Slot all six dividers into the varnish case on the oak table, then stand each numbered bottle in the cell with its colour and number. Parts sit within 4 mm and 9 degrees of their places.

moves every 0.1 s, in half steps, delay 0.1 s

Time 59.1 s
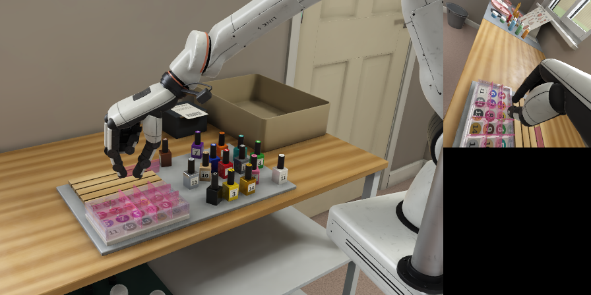C525 R453617472489599497403489480000t521551677i523582678m509563602r487555590l469557581e575504458

R500494536502536500500m500500502r499501502l500499502
R501496533502534500500
R501500531502530498500r500501502
R501502529504528499500l501499501
R500502524504524501500r500501501
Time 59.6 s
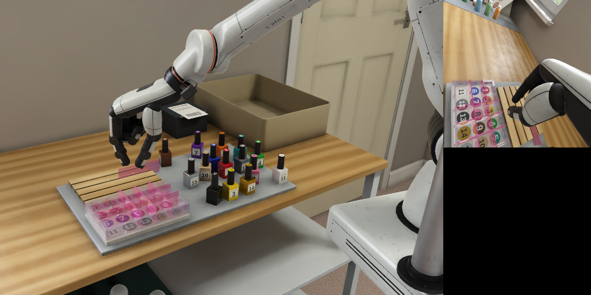C525 R452616482490599500401490512000t521551677i523582678m509562605r486556593l469556584e577502457

R501500520502520500500
R502500523502520500500
R502502523502522500500
R502502523500522500500
R500500522500522498500
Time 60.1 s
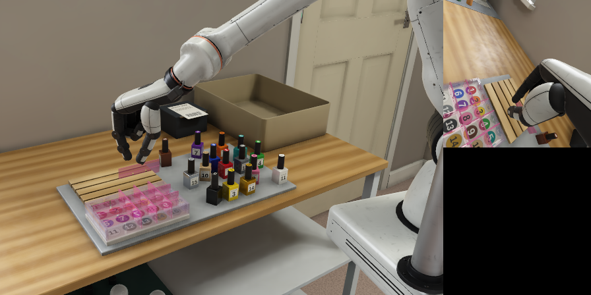C525 R452617488490599503406489532000t521551677i523582678m509562605r486557594l470555585e576503456

R502500527502526498500
R501502533502532500500
R500502538502536500500
R497504540502536500500
R497506540502538500500
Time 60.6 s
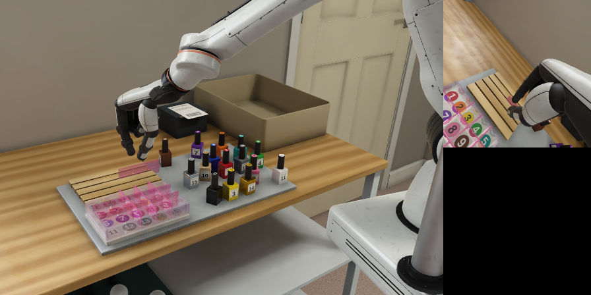C525 R452618496491600504418490556000t521551677i523582678m509562605r486557594l470555585e574504456

R499506540502538500500
R500510536502538500500
R500512535502536500500
R501516533500532500500
R501518529500528498500
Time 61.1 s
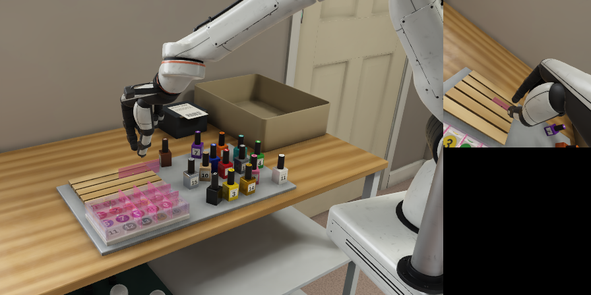C525 R451621506492599507441490580000t521551677i523582678m509562605r486557594l470555585e567508457

R501520520502522498500
R501520508502512500500
R502516502
R504508503
hold
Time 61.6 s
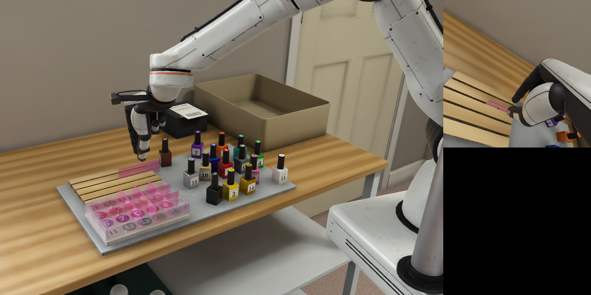C525 R451626511494600508455490589000t521551677i523582678m509562605r486557594l470555585e561512458

hold
hold
R501506496
R499516496
R498522498
R500520500
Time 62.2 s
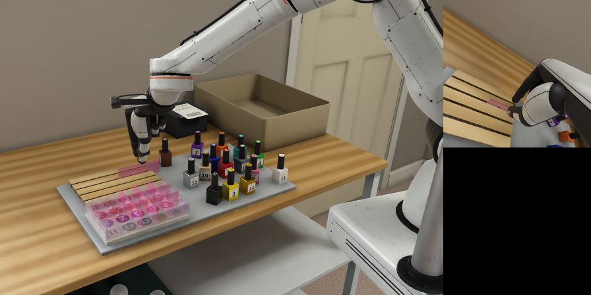C525 R451628511494599508455490589000t521551677i523582678m509562605r486557594l470555585e560513458

R502516498
R504514499
R502510500
R502506500
hold
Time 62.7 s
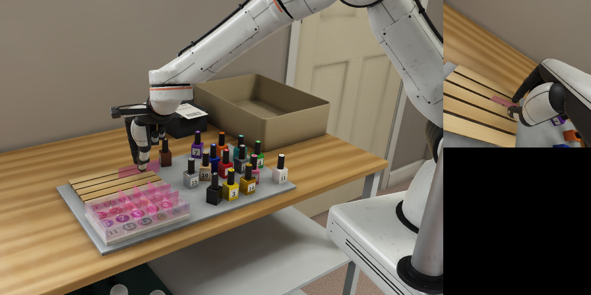C525 R451633511494599508455490589000t521551677i523582678m509562605r486557594l470555585e557515458

hold
hold
R502500500t500506500i500495500
hold
Rt500506500i501494500
R502494498i501495500
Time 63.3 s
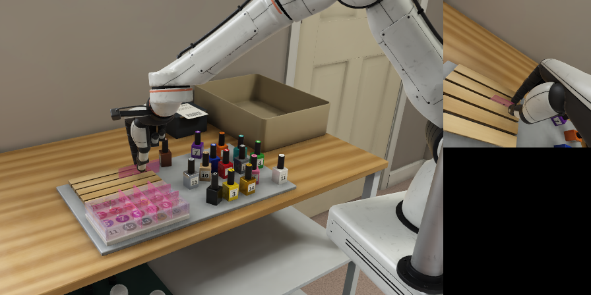C525 R451634511494599508455490589000t521555677i523578679m509562605r486557594l470555585e557515459

R502484498t500507497i501493497m500500499r500500498l500500499
R502474498t501513495i502487495m500500495r500500496l501500496
R502468500t502518493i503484493r500500496
R502466500m500500495r500500496l501501496
R502476500498500500500i503483493m500500496r500500496l501501496
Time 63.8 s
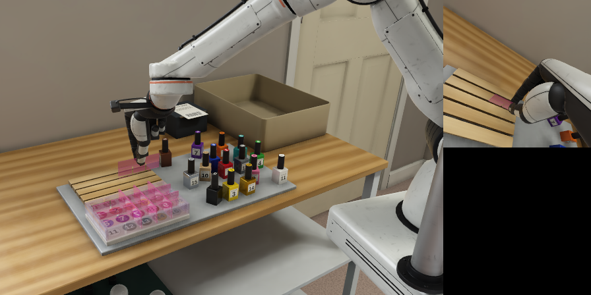C525 R451629511494599508455490589000t522558676i524576678m509562601r486557590l470555581e559513458

Rm500500496r500500496
Rm500500496r500501496l500501497
Rm500500496r500501496l500501497
R502496498i503484494m500500496r500501496l500501497
R501488494500496500500m500500496r499501496l500501497
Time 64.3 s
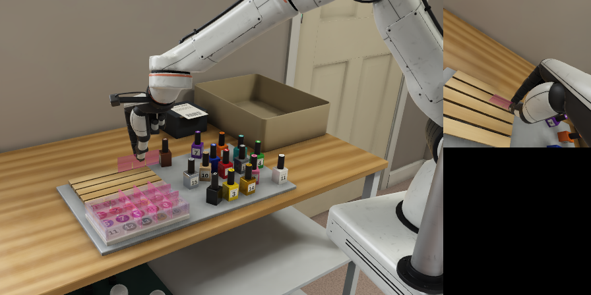C525 R451627511494600507455491589000t522558676i524576678m509562594r486557584l470557576e560512458

R500480488502490500500m500501496l500501497
R501476480502484500500
R500478474500478500500m500502498r500502499l500501499
R500482465498470500500
R499482461500466500500
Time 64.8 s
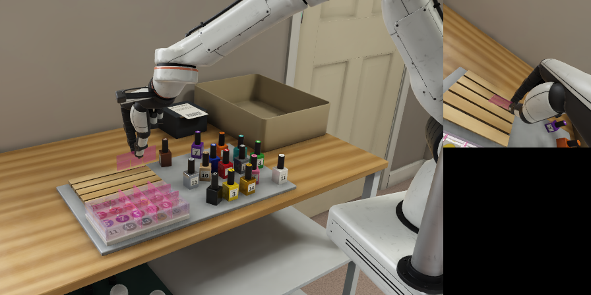C525 R450622506493600507443490581000t522558676i524576678m509564589r486559580l469559573e564510457

R499484459500466500500r499502499
R499486459498464500500
R499490459498464500500
R499490459498464500500
R501492458498464500500
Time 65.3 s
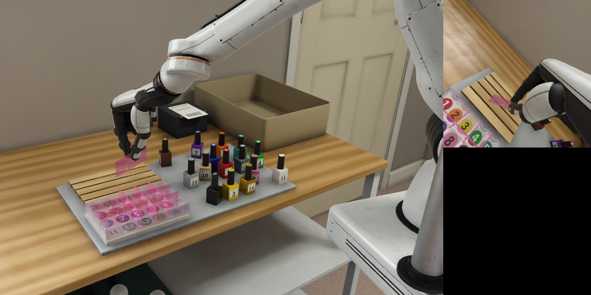C525 R449619495492600506419490558000t522558676i524576678m509564589r485561580l469559572e570506455

R499492459498464500500
R500496464498468500500
R499496467498472500500
R499496469498474500500
R499496469498474502500
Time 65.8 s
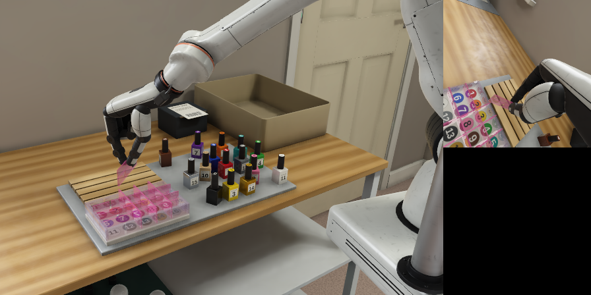C525 R448618485492600504405491531000t522558676i524576678m509564589r485561580l469559572e573504455

R499496469498476502500
R499496469498474500500t503516495
R498496465498472500500
R498498463498470500500
R497498461498468500500
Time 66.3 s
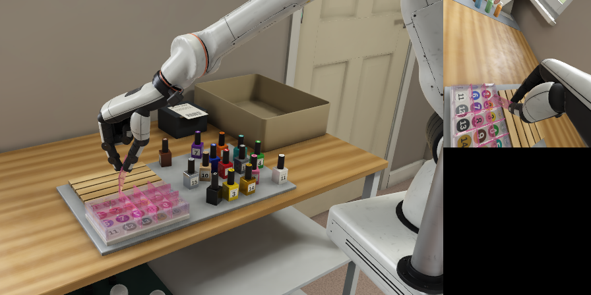C525 R448618477491600503401491507000t522558676i524576678m509564589r485561580l469559572e573504456

R497498459498464500500
R497496457498462502500
R497496457498464502500
R497498457498466500500
R499500459498466500500
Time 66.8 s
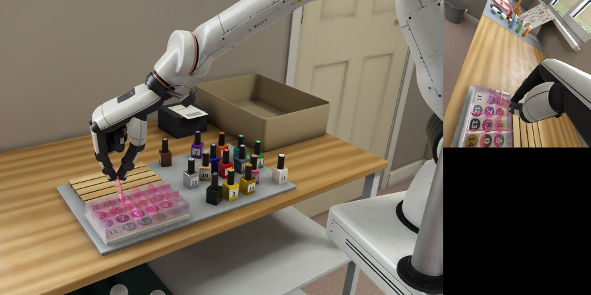C525 R446618466491600501404492475000t522558676i524576678m509564589r485561580l469559572e571505456

R500498465498470500500
R500500474496476499500
R499504482496486499500
R501508492498494500500
R503506496
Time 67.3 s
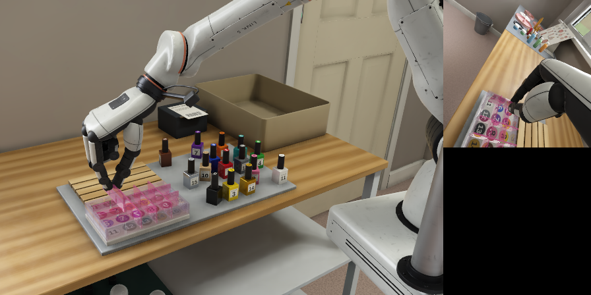C525 R446618459492600499411492455000t522558676i524577678m509564589r485561580l469559572e567508457

R502502498
hold
hold
R504502501500500502500
R504508501501502504500
R504510501
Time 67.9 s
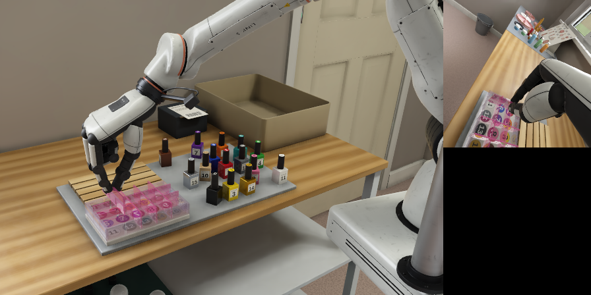C525 R446619458492600498411492455000t522558676i524577678m509564589r485561580l469559572e566508457

R502510498
R502512500
R502514500
R502510500
R502508500
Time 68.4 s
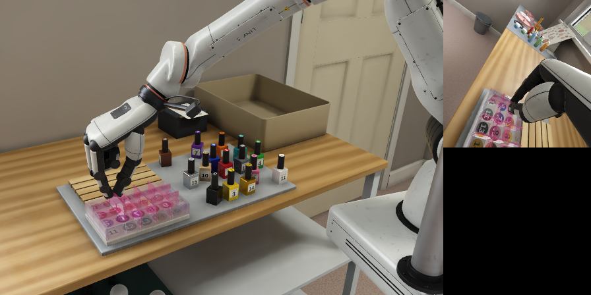C525 R446623459490600499411491455000t522558676i524577678m509564589r485561580l469559572e565509457

R502506500
R502506500
R502504498
Rt504515494i502483493
hold
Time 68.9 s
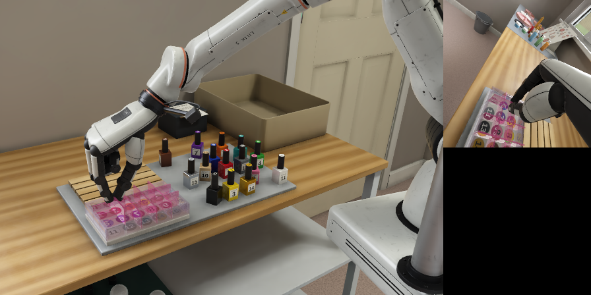C525 R446626458490600499411491455000t522558676i524577678m509564589r485561580l469559572e564509457

hold
R502500500
R500504500
R502510500
R502512500
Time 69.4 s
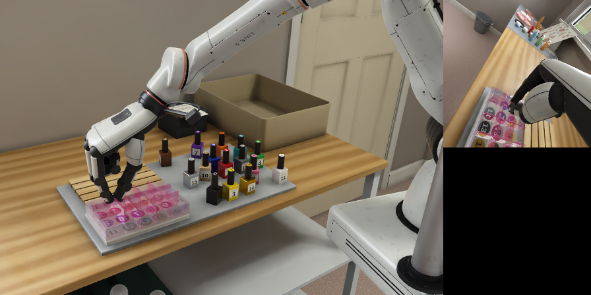C525 R446626458490600499411491455000t522558676i524576678m509564589r485561580l469559572e564510457

R502514500
R502516500
R502514500
R502510500
hold
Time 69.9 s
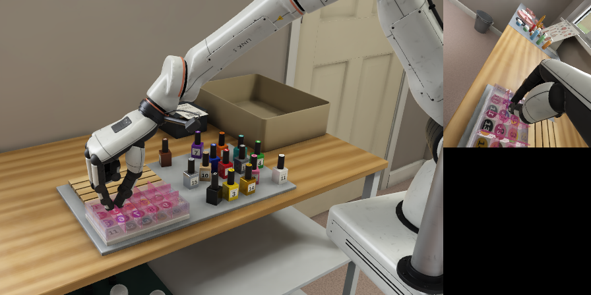C525 R446631458490600499411491455000t522558676i524576678m509564589r485561580l469559572e562511458

hold
hold
R502500500
R500500500500500498500
R500500500
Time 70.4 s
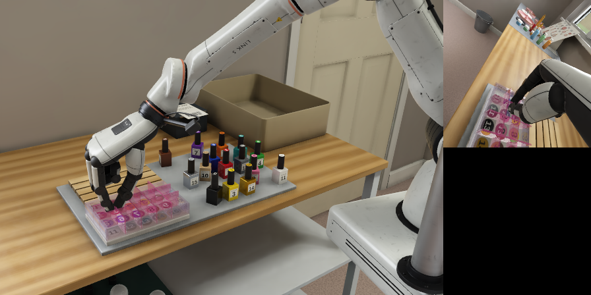C525 R446631459490600499411491455000t523558676i524576678m509564589r485561580l469559572e562511458

hold
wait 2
R500502500500500502500
hold
R502502500
hold
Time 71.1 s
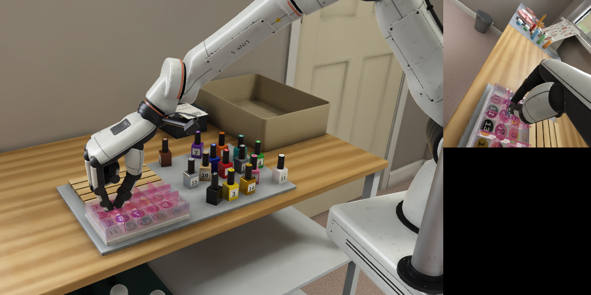C525 R445631458491600499411491455000t523557676i524576678m509564589r485561580l469559572e561512458

hold
R502502500500500502500
R502502500499500504500
hold
hold
R502502500500500502500
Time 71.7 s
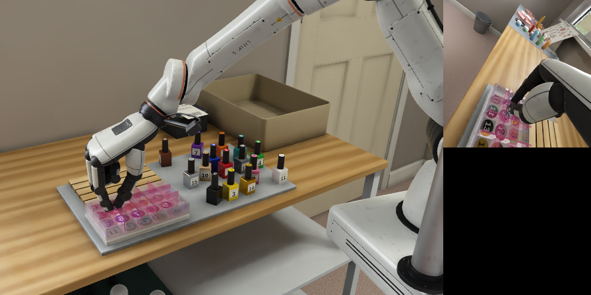C525 R445631458489599499411490455000t523558676i524576678m509564589r485561580l469559572e561512458

R502502500499500504500
hold
hold
R502502500498500502500
R502502500497500504500
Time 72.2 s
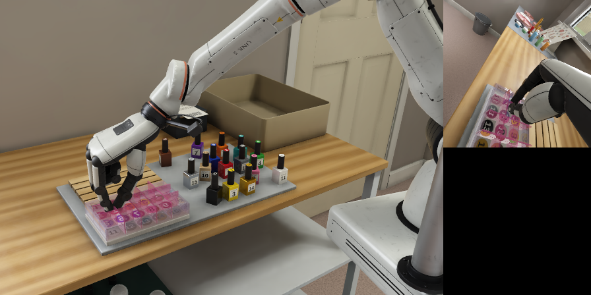C525 R445631458487599498411488455000t523557676i524576678m509564589r485561580l469559572e562511458

hold
hold
R502502500500500502500
R502502500499500504500
hold
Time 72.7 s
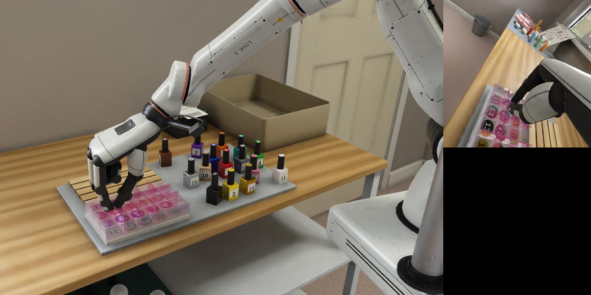C525 R445631458486599497412486455000t523557676i524576678m509564589r485561580l469559572e562511459

hold
R502502500500500502500
hold
R502502500500500502500
hold
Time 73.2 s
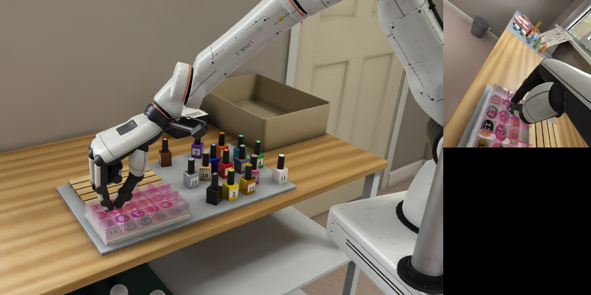C525 R445631458484599497412484455000t523557676i524576678m509564589r485561580l469559572e562511459

hold
Rt503512497i502488496
R500504500t501504499i500496499
Rt500499500i500501500
Rt500499500
R502502500t500499500i500502500
R502494500t500498500i499502500
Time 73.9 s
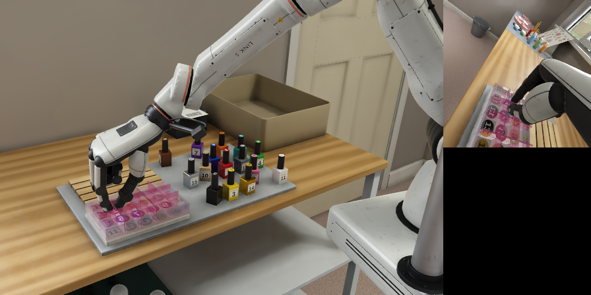C525 R445632459483599497412484455000t522555677i524577678m509564589r485561580l469559572e562511459

R502480500t500494500i499506500m500499502r500499502l500499502
R502464500t500488500i498512500m500501505r500498506l500500504
R504446503498504500500t499484500i498517500m500499507r500498505l501497507
R509434506498510500500t499487500m499498511r500498509l501499504
R518438515500520498500l501498506
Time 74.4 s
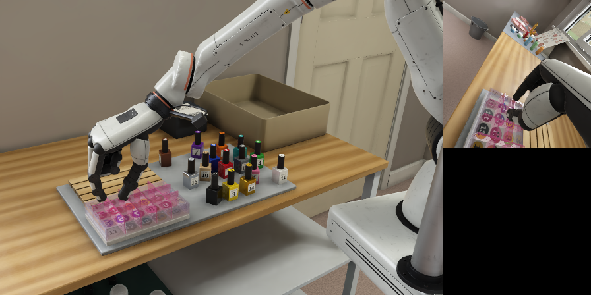C525 R446623459483599496411483457015t522541677i522592678m509564595r485559585l469557578e566509458

R524450524501530496500t500497500m500500503r500499507l501499505
R527464529501534496500i500501500m500500503r500500503l501498504
R527474529501536496500m500500503r500500502l501500502
R527484529501536496500m500500503l501500502
R527490529503534496500m500500502r500500501
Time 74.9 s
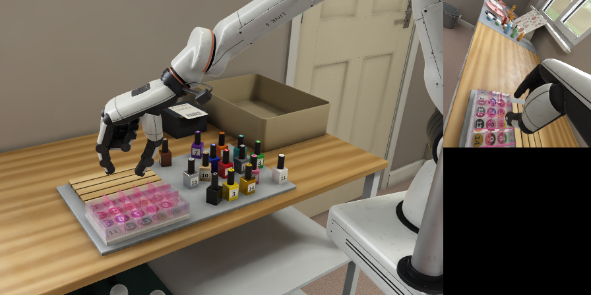C525 R452613466485599500402485485022t521536677i522597678m509562604r486557593l470556584e578502454

R524496524503530496500
R519498519503524496500
R517500519501522496500
R519500519501522496500
R519500519500522498500
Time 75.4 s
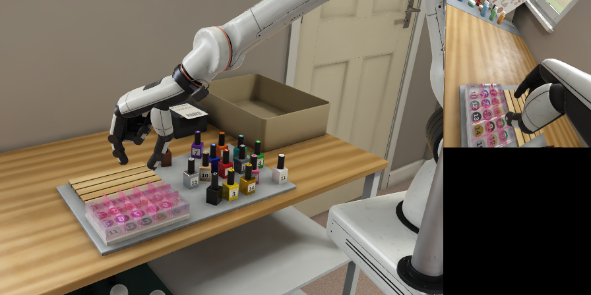C525 R457612472488599503401488510022t521536677i522597678m509562605r486557594l470556585e584499452

R517500517500520498500
R517500519500520498500
R519500521501522496500
R519500521501526496500
R520498524500528498500
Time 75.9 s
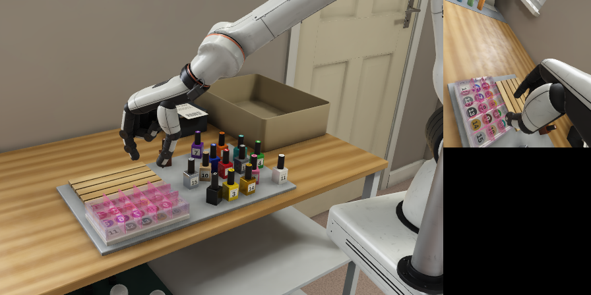C525 R462612477491600504405490529022t521536677i522597678m509562605r486557594l470556585e587498451

R524498528500532498500
R527498533499536496500
R529502533499538496500
R529502533498538498500
R529502531499538496500
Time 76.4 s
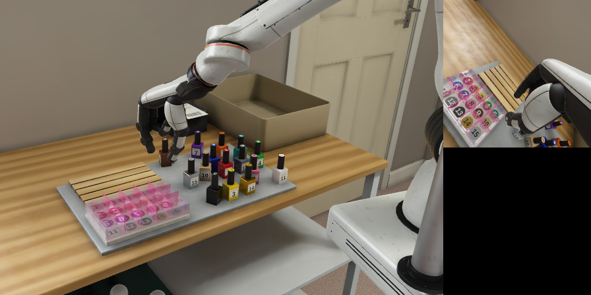C525 R469612485494600504419493558022t521536677i522597678m509562605r486557594l470556585e589497450

R529502531499538496500
R529504531499536496500
R529506531498536498500
R529506531498538498500
R529508531497538495500
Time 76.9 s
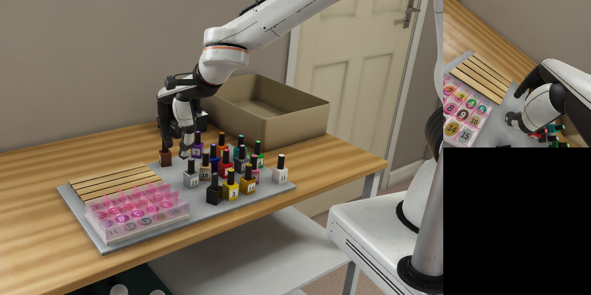C525 R476613493497600503443496582022t521536677i522597678m509562605r486557594l470556585e589498450

R529508531496536497500
R527510529496534497500
R524510524498530498500
R519512519498524498500
R514516513498516498500
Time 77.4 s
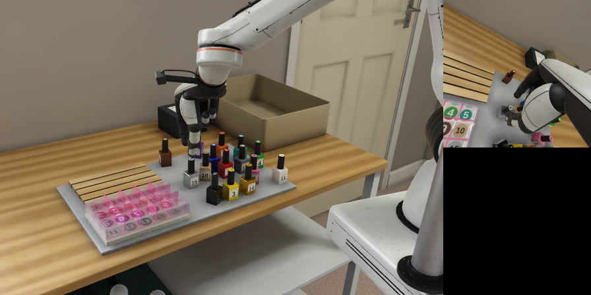C525 R483616501499600500471500596022t521536677i522597678m509562605r486557594l470556585e585499451

R509516508
R504510503500504500500
hold
hold
hold
R502508500t500505500i499496500
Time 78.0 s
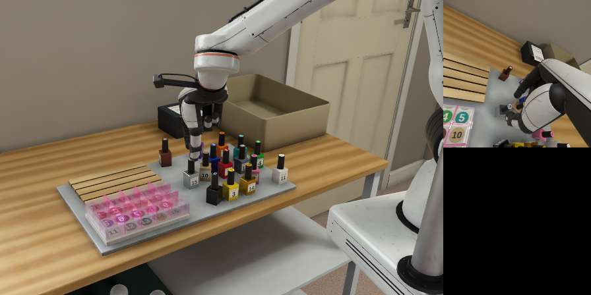C525 R484619502499600499477500597022t521536677i522597678m509562605r486557594l470556585e583500452

R502518500
R502522500i500495500
R502522500t500504500i500495500
R502520500t500504500i500495500
R502516500i500495500
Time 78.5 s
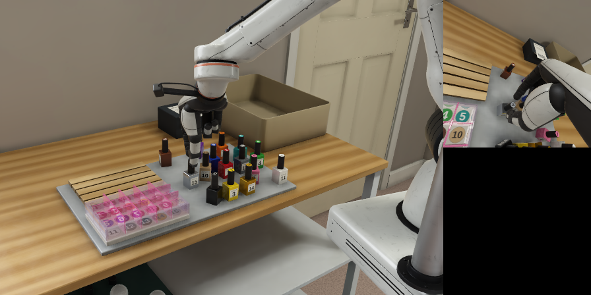C525 R484624502499600499477501597013t521542677i522592678m509562605r486557594l470556585e580501453

R502508500t500504500i501494500
R502504498t500504500i501494500
Rt500504500i501494500
Rt500504500i501494500
R502498500t500504500i500497500
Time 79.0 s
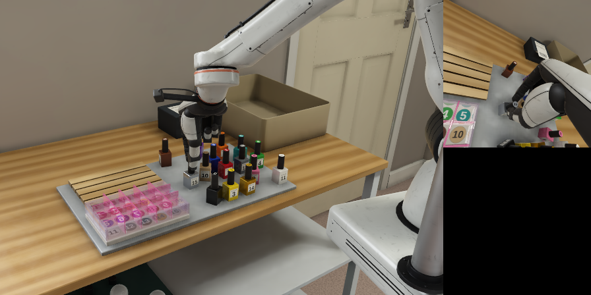C525 R484626502499600499477500597004t522548677i523584679m509562605r486557594l470556585e579501453

Rt500502499i500497499l500500499
R502496500t500505498i500494497m500500498r500500497l500500498
R502492500t501509497i502490496m500499495r500500496l501500496
R502480498r500500496l501501496
R501466494t501510497m500500495r500500496l501501496
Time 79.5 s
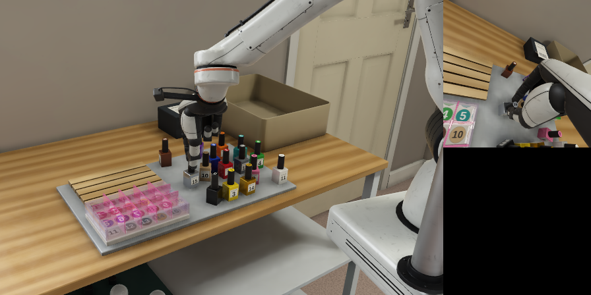C525 R484625502499600499477500597002t522549676i523581678m509562602r486557591l470556582e579501453

R498454477m500500495r500500496l501501496
R493448456500504500500r500501496
R489450433500506500500t501509498m500500496r500501496l500501497
R484458414500508500500m500500496r500501496l500501497
R484470406500508498500
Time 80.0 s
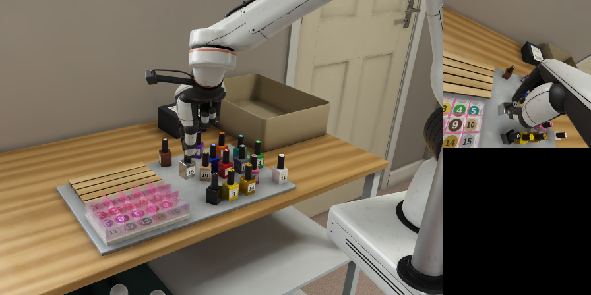C525 R482613491498600500480500598001t522549676i523582678m509562595r486558585l470558577e584499449

R484480406500508498500m500500496r500501496l500501497
R486492418498506500500
R489498435498506500500m500501497r499502498l500501498
R493506458
R497512479m500502498r499502499
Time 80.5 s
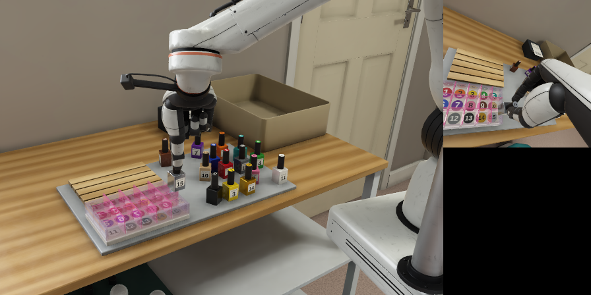C525 R477610470498600501486499599002t522549676i523582678m509562590r486559580l469559573e581500443

R501510494
R502502498498500500500
R502498500
hold
hold
hold
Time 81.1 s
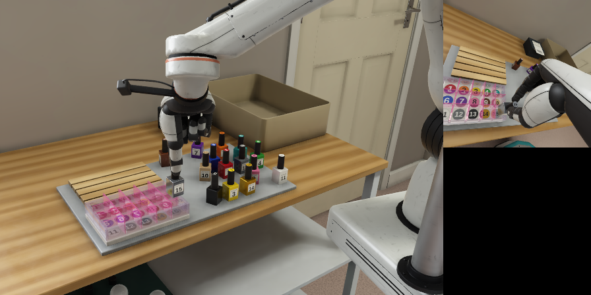C525 R477611468499600500487500599002t522549676i523582678m509564589r485560580l469559573e580501443

R500502500498504498500
R498506500497506495500
R498514502
R500518502
R502526500
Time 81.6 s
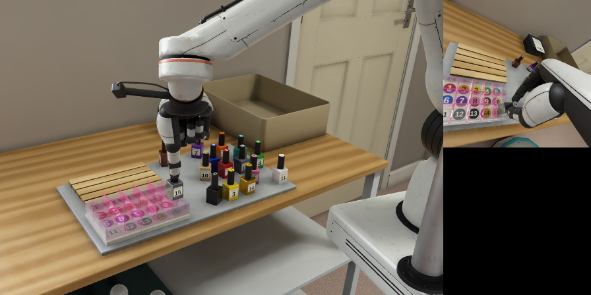C525 R477614468501600498489502599002t522549676i523582678m509564589r485560580l469559573e577502443

R502530500
R502530500
R502526500
R502520500
R502514500
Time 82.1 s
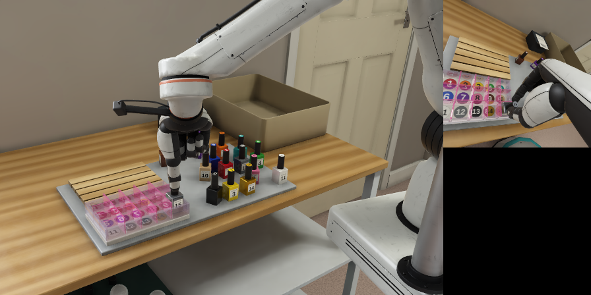C525 R476622468501600498489502599002t522549676i523582678m509564589r485560580l469559573e573503443

R502506500
hold
hold
R502500500t501507498i500494498
Rt500502499i500498499
Rt500499500i500501500
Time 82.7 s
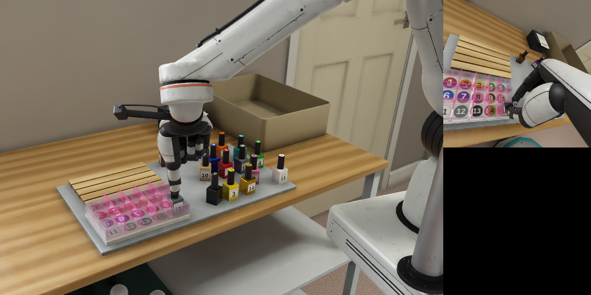C525 R476623468501600498489502599002t522549676i523582678m509564589r485560580l469559573e572504442

Rt500498500
R502498500t500498500i500502500
R502496500t500497500i500502500
R508486503t500495500i499506500m500499502r500499502l500499502
R514478511500498500500t500490500i499511500m500500503r500498506l500500504
R532476524500496502500t500491500i499511500m500498510r500499505l500499505
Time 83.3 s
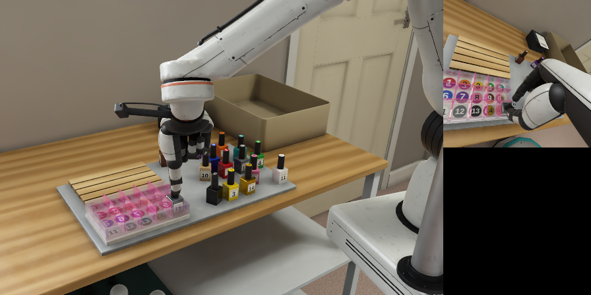C525 R477622469501600498489502599010t521544676i523587678m509564590r485560581l469559574e573503443

R551482535500492502500i499507500m500499506r500498509l502496505
R569486548500490500500m499499510l502497505
R580488554502488500500m499500508r500499507l500500504
R587492560502486502500r500500503l500501504
R589494560502486502500r500500502l500500503
